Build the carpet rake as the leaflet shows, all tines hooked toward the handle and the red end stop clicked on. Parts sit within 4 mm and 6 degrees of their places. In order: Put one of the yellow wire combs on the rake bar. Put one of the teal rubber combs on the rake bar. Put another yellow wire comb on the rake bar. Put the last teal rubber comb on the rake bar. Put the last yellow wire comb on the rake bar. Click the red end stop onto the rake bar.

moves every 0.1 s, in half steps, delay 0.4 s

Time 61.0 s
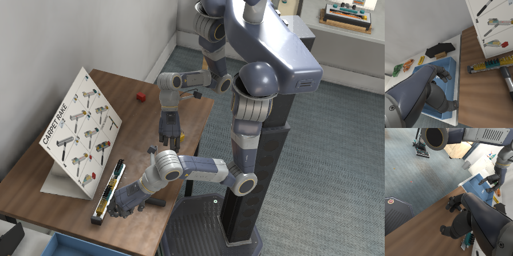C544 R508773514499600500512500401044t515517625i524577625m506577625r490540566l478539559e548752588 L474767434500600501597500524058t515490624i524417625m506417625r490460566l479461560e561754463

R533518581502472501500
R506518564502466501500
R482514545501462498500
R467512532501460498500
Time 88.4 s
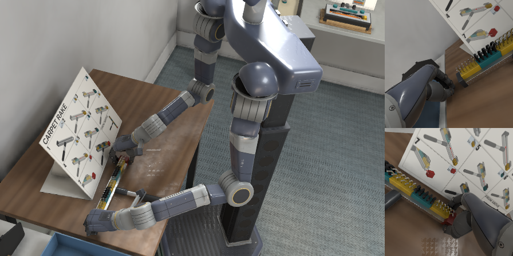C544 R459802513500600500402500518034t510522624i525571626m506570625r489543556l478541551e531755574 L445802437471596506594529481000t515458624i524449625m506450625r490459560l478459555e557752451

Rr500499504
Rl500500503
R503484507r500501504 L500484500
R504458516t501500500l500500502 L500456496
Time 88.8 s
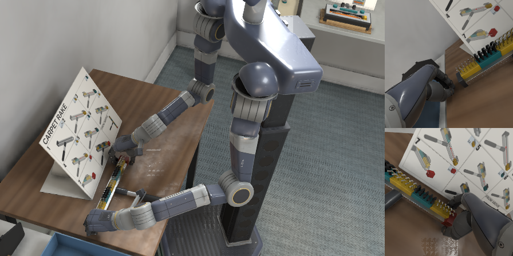C544 R459802513500600500402500518047t512516624i524577626m506577625r490541558l478540553e531755574 L446802437471596506594529481000t515458624i524449625m506450625r490459560l478459555e557752451

R506434522t501494500i499506500m500506500r500500502 L500430488t500500499i500499500m500499500r500500501l501501500
R507418523r500500502l501500502 L499416486t500513501i500491501m501485502r500500502l501501502
R507408520t500495500 L497408482t500523501i502471502m501472502r500501505l501502503e494488464
R505402519r500499501 L496404479t500528501i501470501m500471500r500501505l500501504e491482453
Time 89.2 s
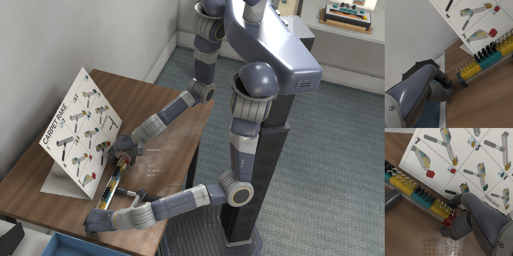C544 R459801513500600500402500518049t514515624i524578626m506578625r490541562l478539557e531755574 L445801437471596506594529481000t515458624i524449625m506450625r490459560l478459555e557752451

R502410515l500500501 L498412480t500523499i499480499m499482498r500501503
R503430511 L498430485i499490498m499490498r500500502
R502456508 L498456492
R503480507 L501480498
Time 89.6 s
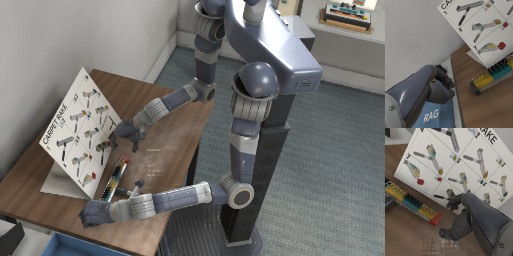C544 R461784518500600499402500518059t515510624i523584626m507583625r490541566l479539559e532755575 L445784434471596506594530482015t515468625i524439627m507437627r490459562l479460557e556751447

R502494504 L502494501
hold
hold
hold
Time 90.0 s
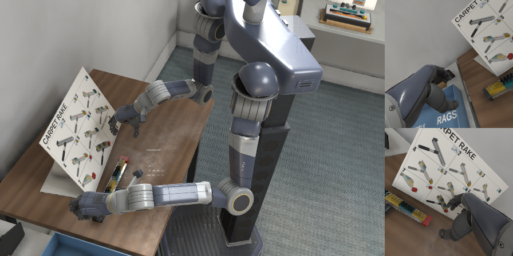C544 R461768520500600499402500518060t515509624i523584626m507584625r490540566l479539560e528755571 L444768430471596506594529481059t515490624i524416626m506417625r490460566l478461559e554748439

hold
hold
hold
hold
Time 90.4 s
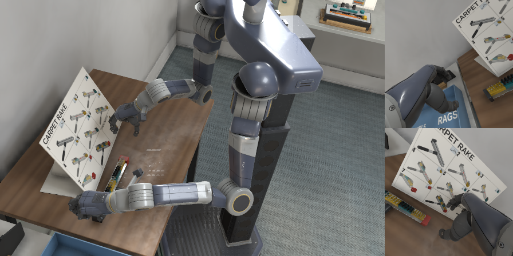C544 R461768520500600500402500518060t515509624i523584626m507584625r490540566l479539560e528755571 L444768430471596506594529481060t515491624i524416626m506416625r490460566l478461559e554748439

hold
hold
hold
hold
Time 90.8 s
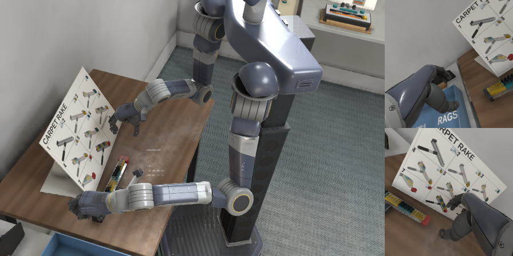C544 R461768520500600500402500518060t515509624i523584626m507584625r490540566l479539560e528755571 L444768430471596506594529481060t515491624i524416626m506416625r490460566l478461559e554748439

done
